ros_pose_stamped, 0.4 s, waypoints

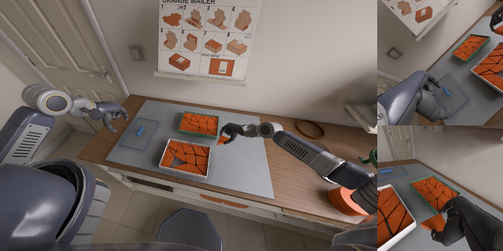R 531 -80 96, -21 41 -89, 89 46 0, 26, tips 15 19 124, 15 75 125, 7 45 63, -10 42 56, -22 42 51. L 382 379 263, 0 0 -100, -99 17 0, 35, tips 15 -12 125, 15 -81 125, 7 -44 74, -10 -40 66, -21 -39 59. Base. Head 13 50. Camera 108 18 669, 63 14 -77, 23 -97 0
right_pose: {position: {x: 0.5311, y: -0.0802, z: 0.0955}, orientation: {x: -0.503, y: -0.831, z: -0.122, w: 0.202}}
right_gripper: {position: 0.0260}
right_thumb: {thumb_x: 0.0151, thumb_y: 0.0187, thumb_z: 0.1243}
right_index: {index_x: 0.0150, index_y: 0.0746, index_z: 0.1251}
right_middle: {middle_x: 0.0067, middle_y: 0.0448, middle_z: 0.0626}
right_ring: {ring_x: -0.0103, ring_y: 0.0416, ring_z: 0.0564}
right_little: {little_x: -0.0219, little_y: 0.0419, little_z: 0.0507}
left_pose: {position: {x: 0.3816, y: 0.3788, z: 0.2633}, orientation: {x: 0.643, y: -0.765, z: 0.000, w: 0.001}}
left_gripper: {position: 0.0350}
left_thumb: {thumb_x: 0.0148, thumb_y: -0.0122, thumb_z: 0.1245}
left_index: {index_x: 0.0148, index_y: -0.0809, index_z: 0.1254}
left_middle: {middle_x: 0.0066, middle_y: -0.0436, middle_z: 0.0739}
left_ring: {ring_x: -0.0098, ring_y: -0.0401, ring_z: 0.0657}
left_little: {little_x: -0.0210, little_y: -0.0387, little_z: 0.0594}
base: {forward: 0.0000, left: 0.0000, turn_left: 0.000}
head: {pan: 0.227, tilt: 0.872}

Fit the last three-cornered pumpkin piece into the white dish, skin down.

right_pose: {position: {x: 0.5057, y: -0.0459, z: 0.0984}, orientation: {x: -0.501, y: -0.833, z: -0.121, w: 0.203}}
right_gripper: {position: 0.0109}
right_thumb: {thumb_x: 0.0160, thumb_y: 0.0305, thumb_z: 0.1224}
right_index: {index_x: 0.0162, index_y: 0.0630, index_z: 0.1232}
right_middle: {middle_x: 0.0067, middle_y: 0.0449, middle_z: 0.0624}
right_ring: {ring_x: -0.0102, ring_y: 0.0435, ring_z: 0.0555}
right_little: {little_x: -0.0215, little_y: 0.0419, little_z: 0.0504}
left_pose: {position: {x: 0.3815, y: 0.3789, z: 0.2633}, orientation: {x: 0.644, y: -0.765, z: 0.000, w: 0.001}}
left_thumb: {thumb_x: 0.0152, thumb_y: -0.0119, thumb_z: 0.1245}
left_index: {index_x: 0.0148, index_y: -0.0811, index_z: 0.1254}
left_middle: {middle_x: 0.0066, middle_y: -0.0437, middle_z: 0.0737}
left_ring: {ring_x: -0.0098, ring_y: -0.0402, ring_z: 0.0656}
left_little: {little_x: -0.0207, little_y: -0.0387, little_z: 0.0594}
base: {forward: 0.0000, left: 0.0000, turn_left: -0.001}
